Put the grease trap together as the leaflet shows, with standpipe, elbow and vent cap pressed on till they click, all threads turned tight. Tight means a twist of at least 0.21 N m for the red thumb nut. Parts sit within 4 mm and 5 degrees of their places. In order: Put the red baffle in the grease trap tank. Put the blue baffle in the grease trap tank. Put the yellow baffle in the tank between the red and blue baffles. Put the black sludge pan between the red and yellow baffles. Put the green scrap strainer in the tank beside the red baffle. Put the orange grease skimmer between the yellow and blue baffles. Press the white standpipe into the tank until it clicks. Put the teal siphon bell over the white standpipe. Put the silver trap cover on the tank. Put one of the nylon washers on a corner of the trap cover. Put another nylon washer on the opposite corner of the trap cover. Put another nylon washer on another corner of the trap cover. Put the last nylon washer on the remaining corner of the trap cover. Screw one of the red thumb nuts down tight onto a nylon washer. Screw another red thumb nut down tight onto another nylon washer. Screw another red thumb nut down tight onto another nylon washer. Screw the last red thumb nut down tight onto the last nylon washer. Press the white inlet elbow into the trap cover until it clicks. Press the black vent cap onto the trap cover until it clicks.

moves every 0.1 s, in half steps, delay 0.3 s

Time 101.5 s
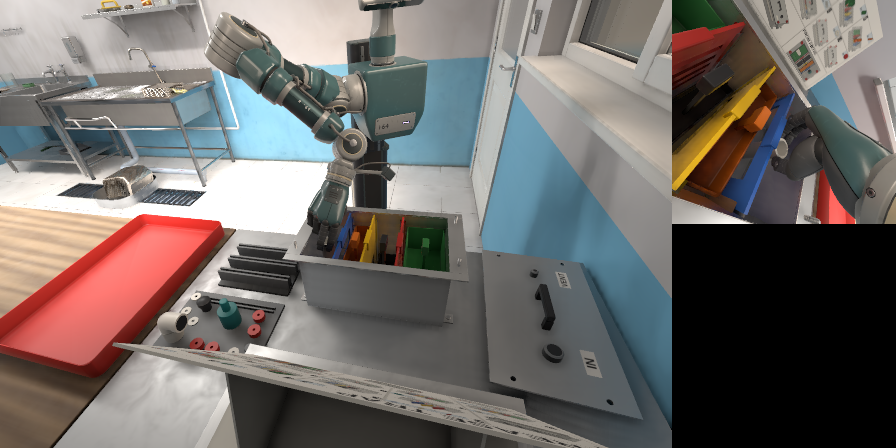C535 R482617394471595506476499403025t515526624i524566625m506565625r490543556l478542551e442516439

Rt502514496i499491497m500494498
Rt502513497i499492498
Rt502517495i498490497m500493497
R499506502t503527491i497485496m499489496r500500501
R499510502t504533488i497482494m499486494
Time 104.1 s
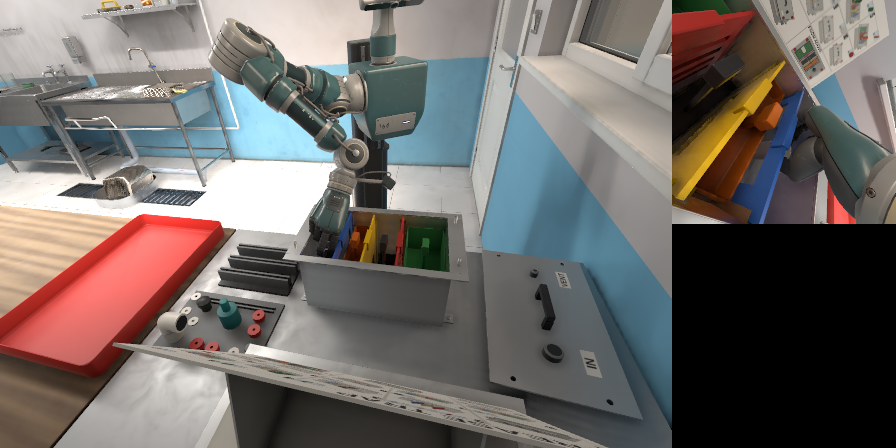C535 R482621393470595506476498403022t509526623i523564625m504563624r490543556l478542550e444519436

R501476504t501495499i500506500m500506500r500499502l500499501
R501460504t503499500i500503500m501503500l500499502
R501456502t503501500i500501500m501500500
R499454502499500498500t504503501i500498500m502499501r500497504l501499505
R493440496497500495500t503503501r500498506l501499503
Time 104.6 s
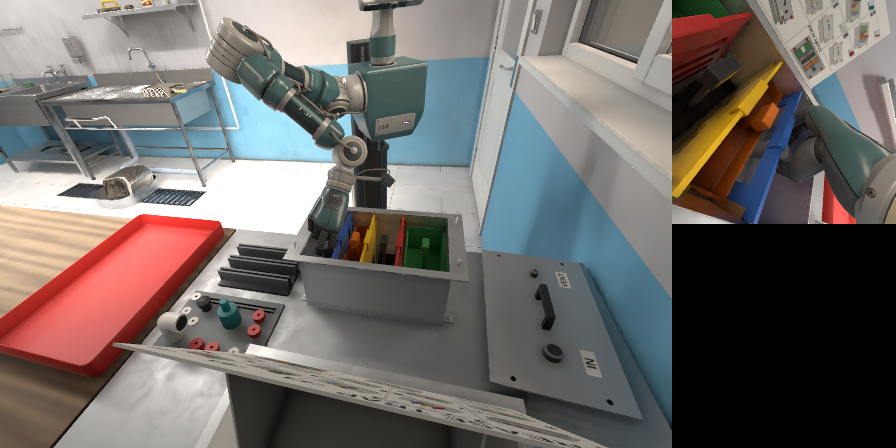C535 R482619394471595507476500403030t509523624i523568625m504566624r490543556l478542551e443518438

R482422491498500493500t503502501
R460418481497500489500r500500504l501498503
R436430470497500487500r500501503
R416460458497500487500m500501500r500500502
R408486452497500489500t501500500r500500502l500500502
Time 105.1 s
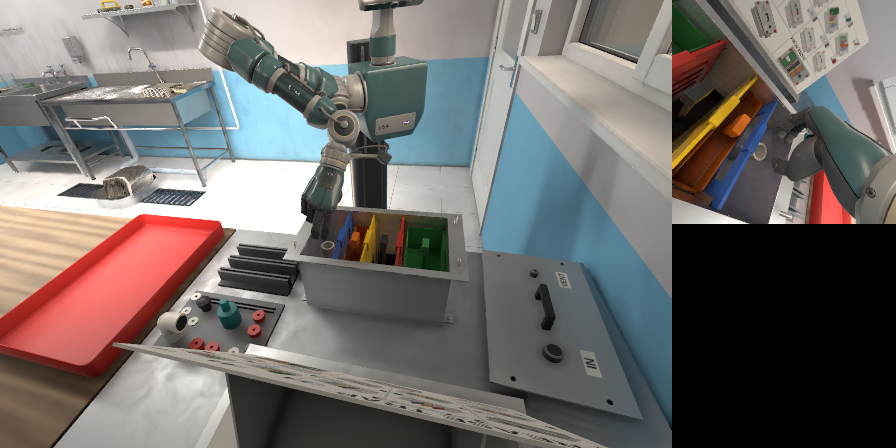C535 R480604393474596506476500403029t513524624i523568625m506568625r490540563l479540555e436514448

R408510452496502491500r500500501e448566538
R408522452496502493500e457566530
R409530454496500493500l500501501e467562520
R409534454496500493500e473558515
R411540455496500493500e481550507
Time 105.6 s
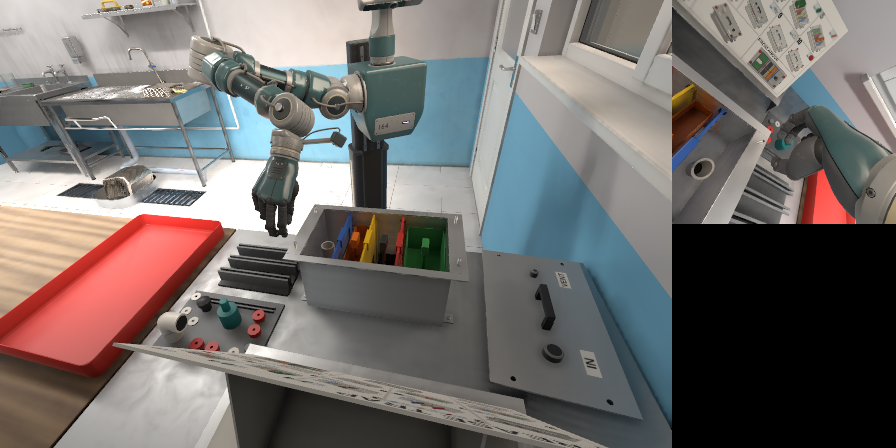C535 R462596383485599504476501403028t515525625i523568625m506569625r490540566l479538559e418526464

R415546456496500493500
R420554459496500491500
R429558464496502491500
R451558476498502493500
R472554488497500495500e499532489
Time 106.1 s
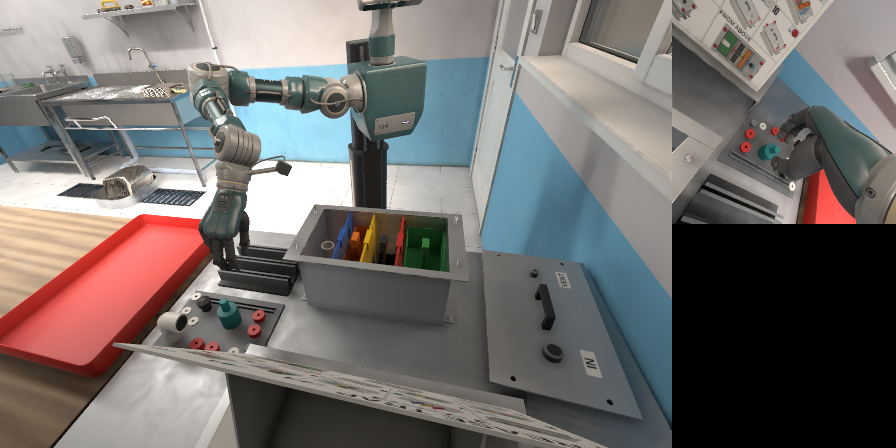C535 R439605370493600502476501403029t515525625i523568625m506569625r490540566l479539560e412540467

R491542495e505498489
R500530500
R503516503
hold
hold
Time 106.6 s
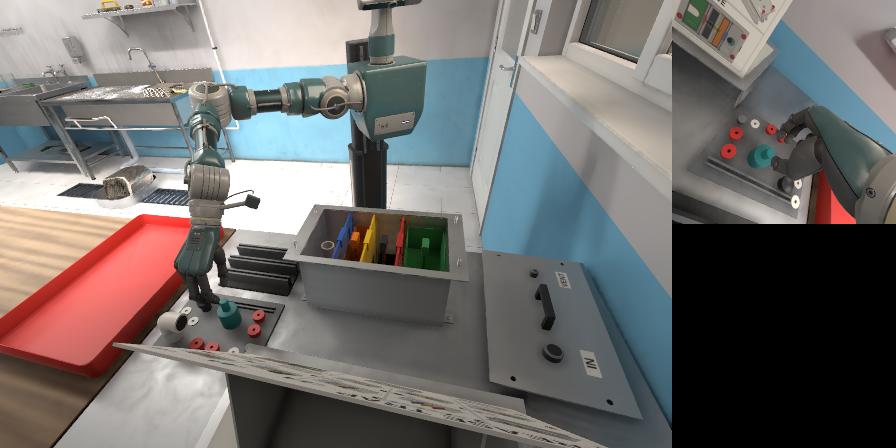C535 R425621363500600500476501403029t515525625i523568625m506569625r490540566l479539560e411550465

hold
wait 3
R503498505
hold
hold
hold
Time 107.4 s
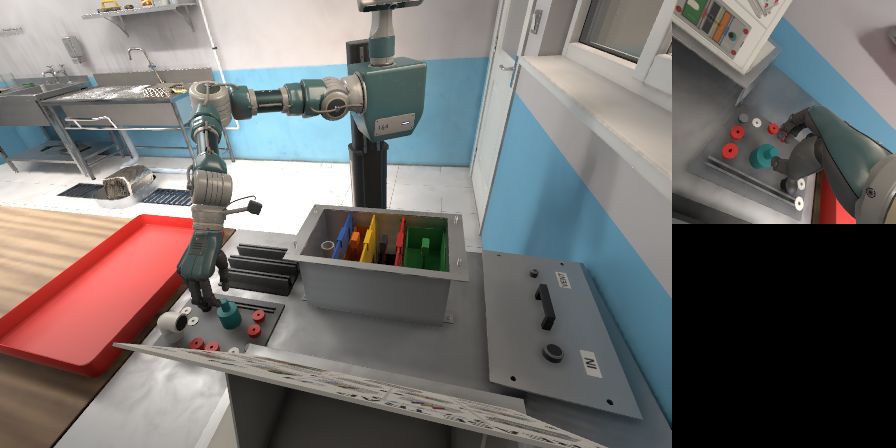C535 R425623363500600500476500403029t515525625i523568625m506569625r490540566l479539560e411550464

R500512506
R498528508t500504500i500499501m500498500
R498536508t500506500i500497501m500495500
R501530504i500496500
R503518505t500505500i500494500m500495500
Rt500505500i500494500m500495500
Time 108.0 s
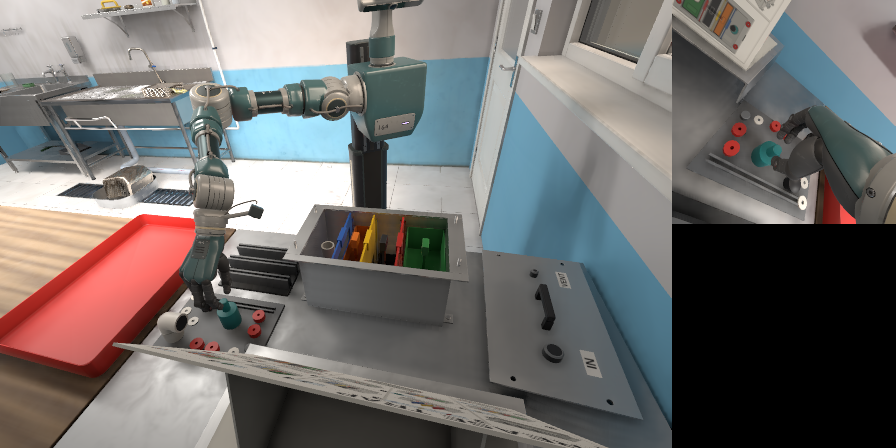C535 R425627364500600500476500403026t515527625i523568625m506568625r490540566l479539560e411551464

Rt500505500m500495500
Rt500505500i500494500m500495500
Rt500500499i500499500m500495500
Rt500505498i500497499m500499499
Rt501511496i499495498m500498498r500500498l500500498
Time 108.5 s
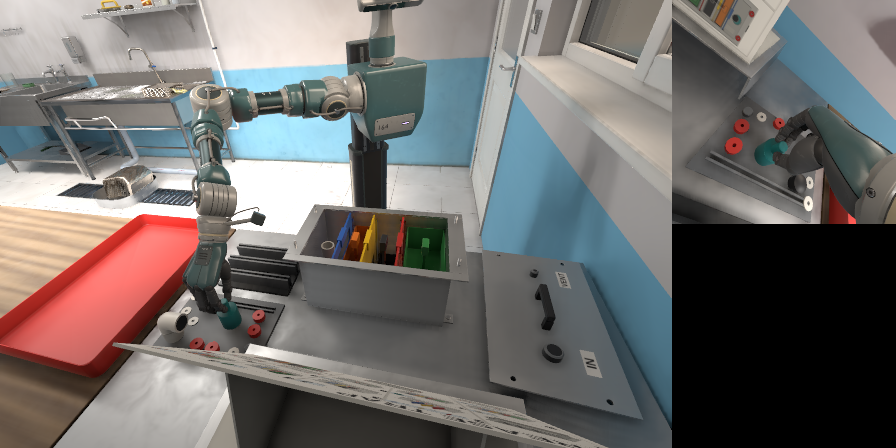C535 R425631364500600500476500403013t515533625i523561626m506560625r490540566l479539560e411552463

Rt501516495i499493497m500496497r500500497l501500497
R501496502
R501484502r500500497l501501497
R501468504t502513496m500494498r500500497e496500507
R502444507l500500498e497480510
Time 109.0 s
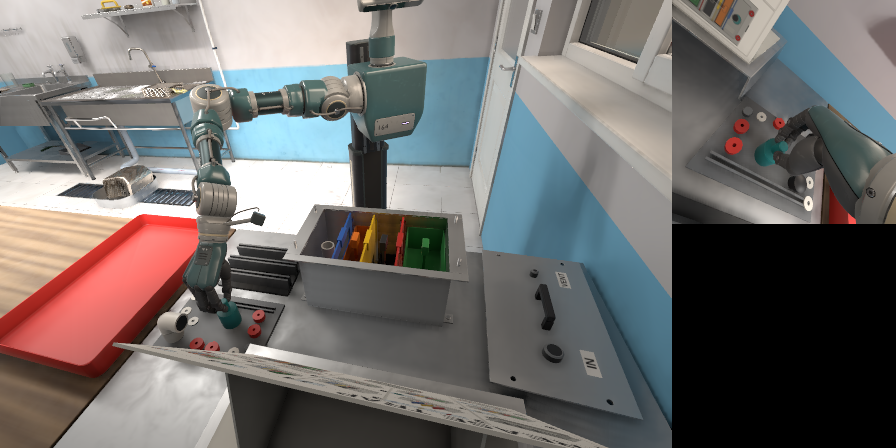C535 R425631364500600500476500403010t515534624i524559626m506560625r490540564l479539558e411552463

R504424507r500500497l500500498e503452511
R506404510e506436514
R510394515r500500497l500501498e509430519
R517390521
R525398530r500501498l500501498
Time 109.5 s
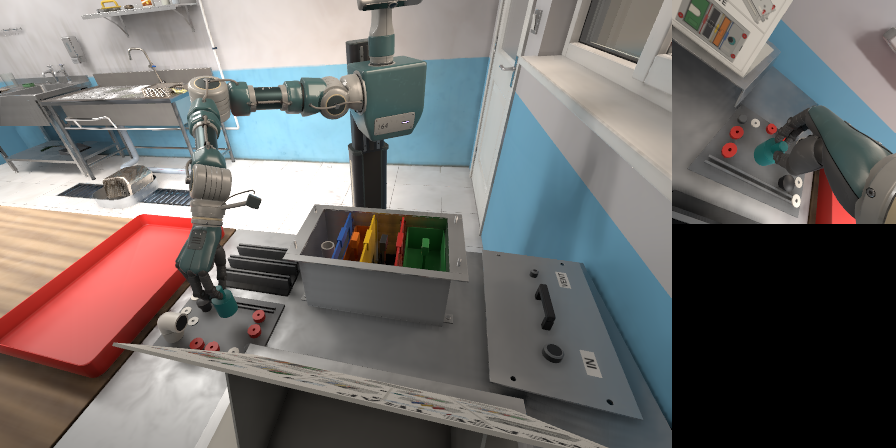C535 R425619364500600500476500403010t515534624i524559625m506559625r490540560l479540554e411547465

R536410543
R549426557
R562450569r499501499l500501499e512444547
R566472576
R560486568
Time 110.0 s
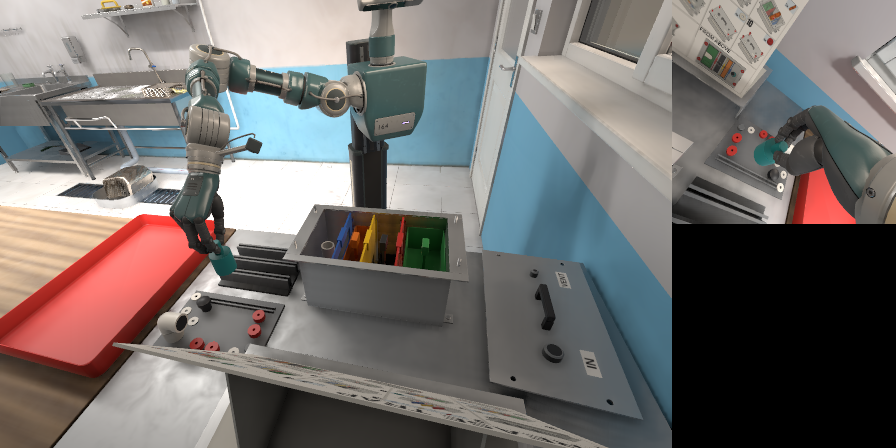C535 R431593371500600500476500403010t515534624i524559625m506559625r491541557l478541552e413530473

R548490553r500502499
R541490532
R545490519
R564482516
R585476517e518478478
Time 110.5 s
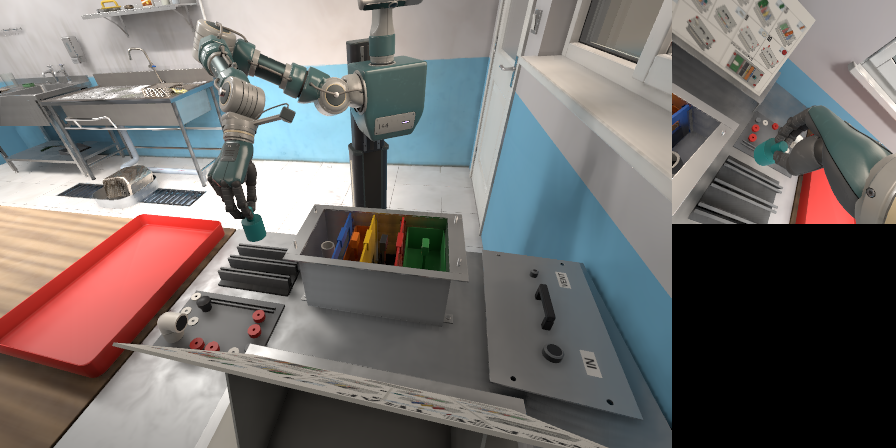C535 R445587387500600500476500403010t515534624i524559625m506559625r490542556l478542551e416518484

R600474521
R606476523
R602488522502500499500
R592506519
R567528514
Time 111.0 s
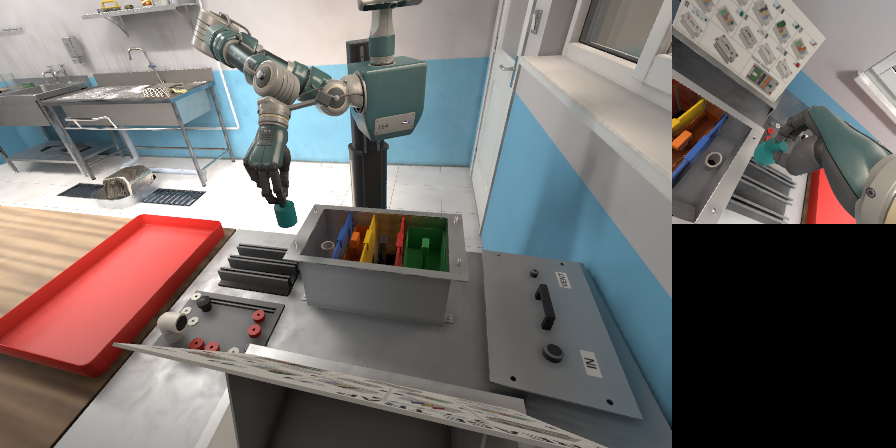C535 R465582391500600500476499403010t515534624i524559625m506559625r490543556l478542551e420513480

R539542509
R517542507
R505532504e502506484
R501518502
hold
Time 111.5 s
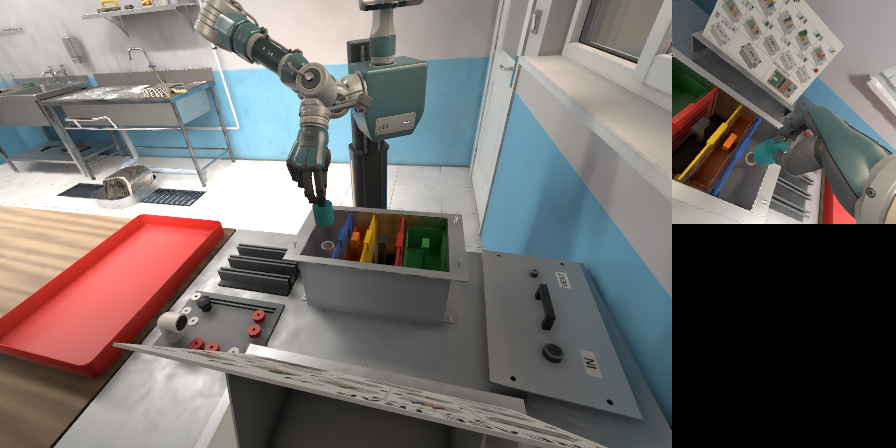C535 R482587394500600500475500403010t515534624i524559625m506559625r490543556l478542551e429506469

hold
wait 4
R502498501
Rt503513496m499494497
hold
hold
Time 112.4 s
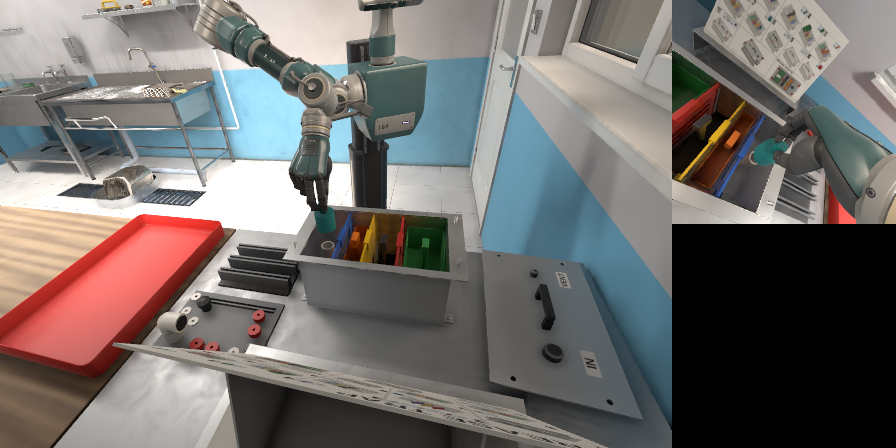C535 R482590394500600500475500403010t515534624i524559625m506559625r490543556l478542551e429507467

R501522504495500503500
R500546506492500506500
R500556506
R501550504498500501500
R501540504
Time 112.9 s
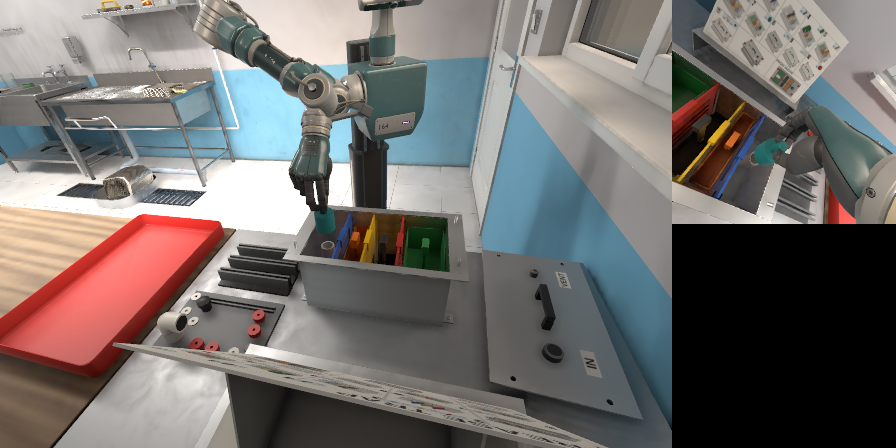C535 R482592394499600499475499403010t516535624i524560625m505559625r490543556l478542551e430507466

R503534505
R503532503
R502534501t501513496
R502538501
R501540502t500510497i499494498m500496498e498522477
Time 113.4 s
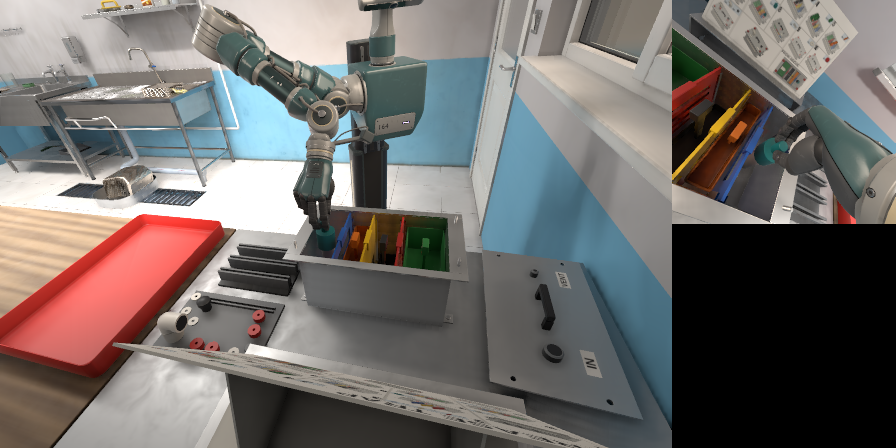C535 R482604395497600497475496403010t516535624i524560625m505558624r490543556l478542551e429512459

R501528502t500503499i500498499m500499499e500514484
R501510502t500499500i500501500m500501500
Rt501498500i500502500m500501500
R501498504t501498500i500502500m500502500
R501498502t500498500i500502500m500502500
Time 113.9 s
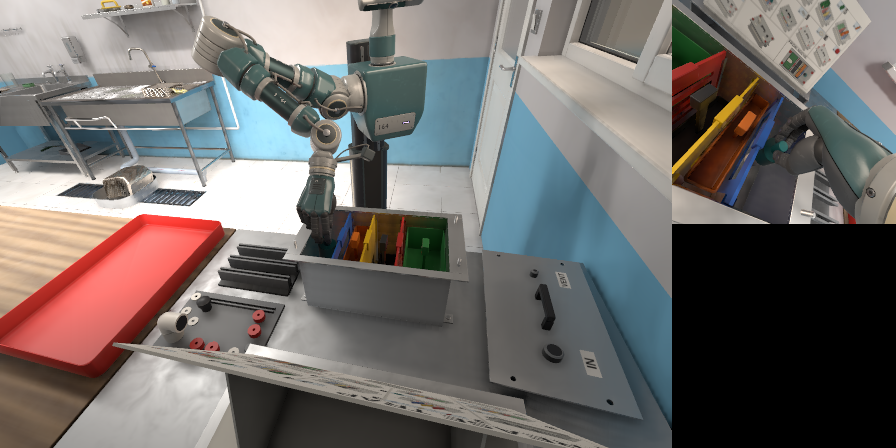C535 R482613394497600496475496403010t516534624i524560625m505559624r490543556l478542551e430517452

Rt500495500i500505500m500506500r500499501l500499501
Rt499494500i500506500m500507500r500499502l500500503
Rm501506501r500498506l500499504
Rt499497500i499502500r500499504l501498506
R501492502r500499507
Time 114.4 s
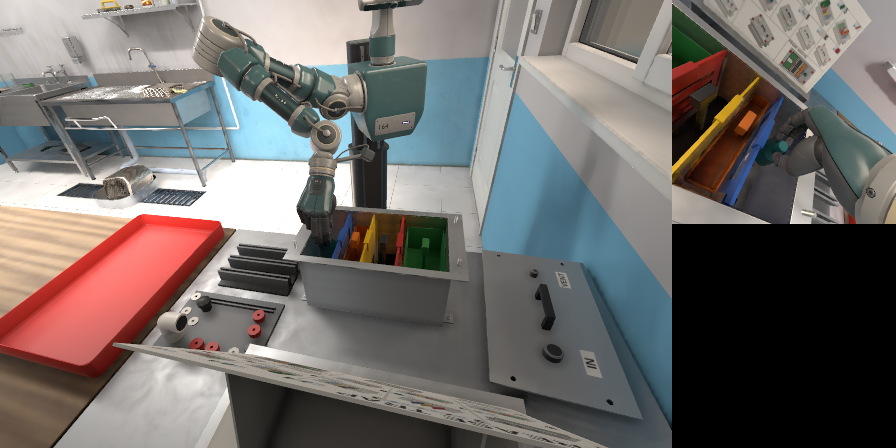C535 R482613394497600496475496403017t516531624i524564625m505562625r490543556l478542551e430517452

R501476502r500499505l500499502
R501462502l500500502
R501456502
R501462502r500500501
R501476502
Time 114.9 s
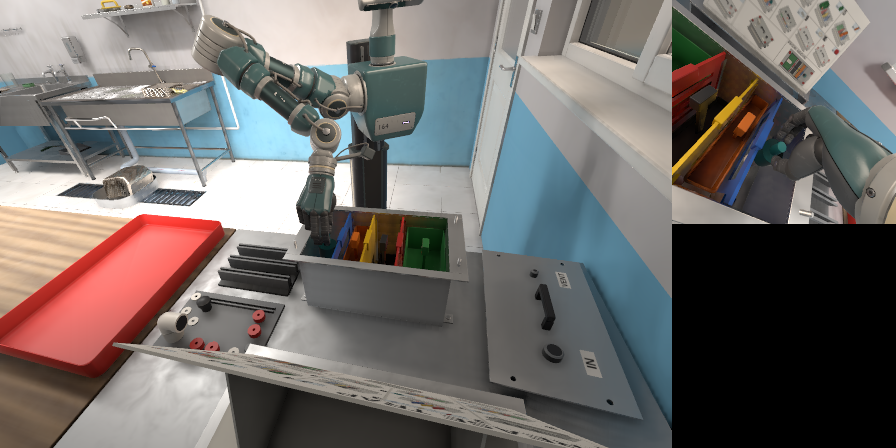C535 R482612394497600496475496403028t515526624i523568625m506568625r490541563l479540557e429516454

Rl501499501
hold
hold
Rt500499500i501501500
Rt500494501i500508502m499495497
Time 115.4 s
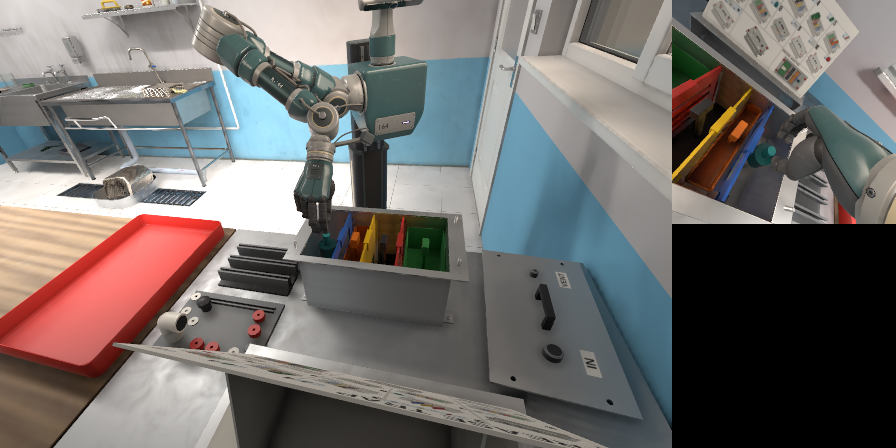C535 R481604395497600496475496403028t515526624i523568625m506568626r490540566l479539559e429512458

Rt499482502i497521502m499482483
Rt500470500i495530500m499476464
Rt500469498i495529497m500482455
Rt501478497i494518496m501494470
Rm501499487
Rm501500495
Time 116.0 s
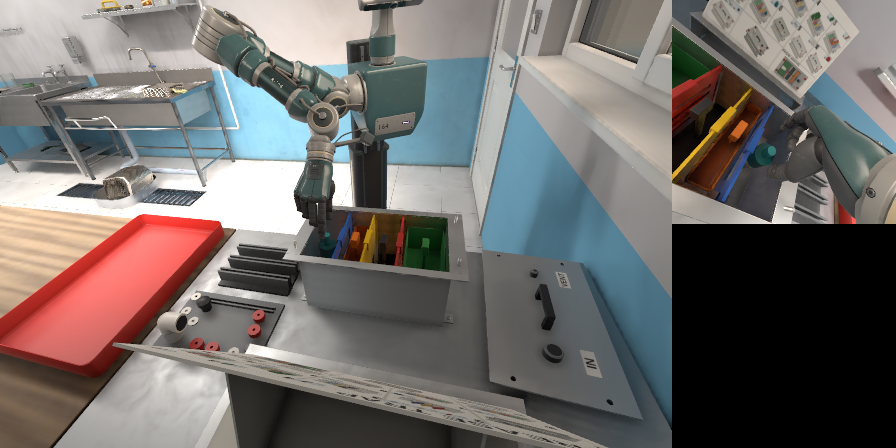C535 R482604395497600496475496403051t515504626i520593627m505546599r490540566l479539560e429512458

Rt500499500
Rm500500497
hold
hold
hold
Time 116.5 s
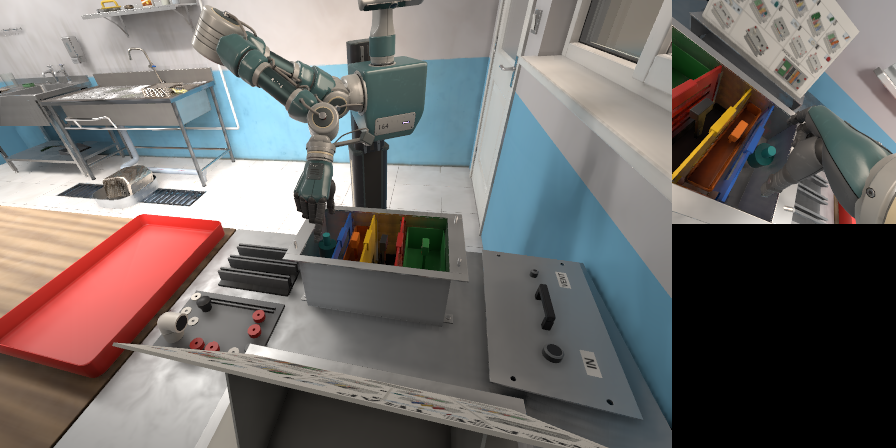C535 R482604395497600496475496403072t516488623i515605624m506544575r490540566l479539560e429512458

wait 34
R501496502
R501476502
R503452503e502476530
R506424502e507462543
R510406501e511460551
R519396497e513466545
R531396494e504484524
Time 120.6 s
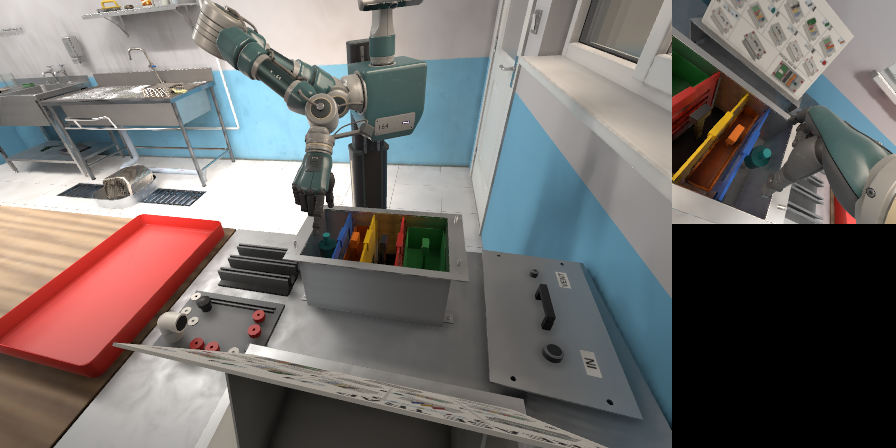C535 R482598395497600497475496403072t515488623i515605624m506544575r490540566l479539560e430510461

R544402491e510488503
R555408488500500500500e517490484
R566416485e527488470
R575422485e529496454
R577428486e531502446
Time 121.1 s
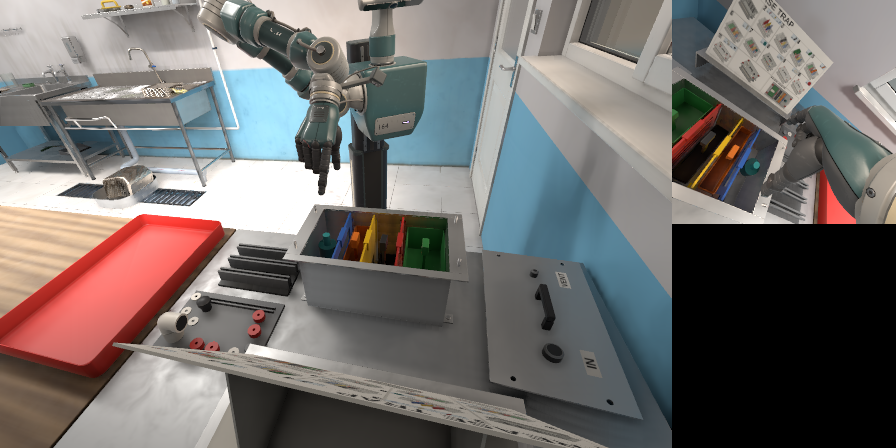C535 R489572393498600497475496403072t515488623i515605624m506544575r490540566l479539560e433502469

R572432487e530506444
R557446489e527506454
R541460493e520506466
R523478498e509504482
hold
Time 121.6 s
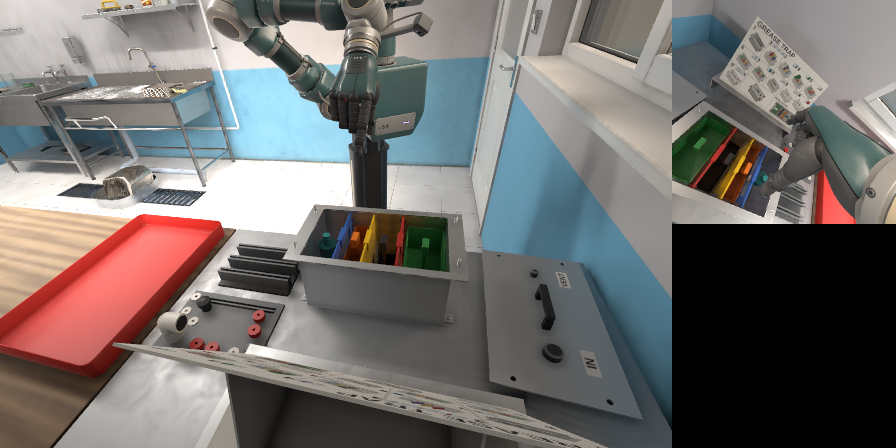C535 R507553388497600497475496403072t515488623i515605624m506544575r490540566l479539560e442500458

hold
hold
hold
hold
hold
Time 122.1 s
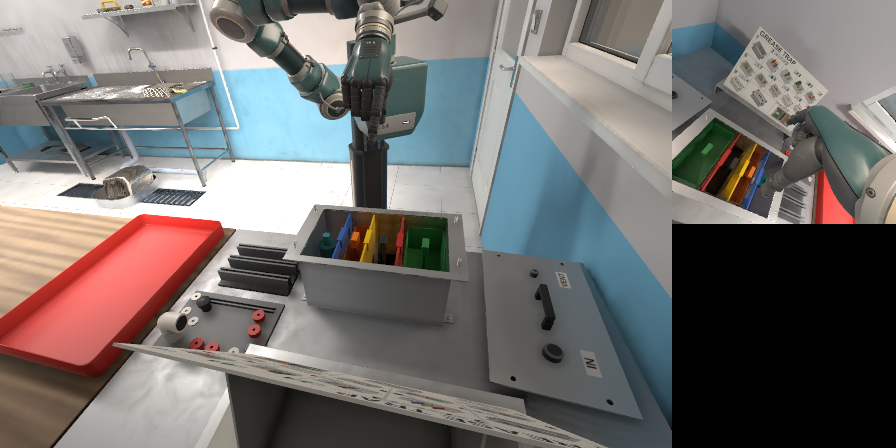C535 R511549387497600496475496403072t515488623i515605624m506544575r490540566l479539560e445501453

R499498502
R494494500499500498500
R484490498
R472484496497502495500e478506519
R462480494496504493500e472506526
R456476494496504493500e467510530
R448476492494504490500e460516531
R440474492495502488500e455522535
